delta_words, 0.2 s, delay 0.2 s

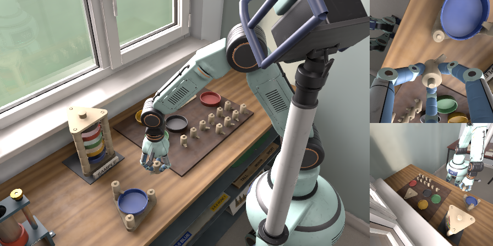R -85 878 755, 0 100 1, -78 0 62, 23, tips 0 -20 146, 17 11 146, -16 10 145. Base. Camera 1041, 1 66 75, 100 -2 0

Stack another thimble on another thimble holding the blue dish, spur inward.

R left 22 down 14 near 37 cw 12 close 15t500522488i473484482m525485483 B500500500
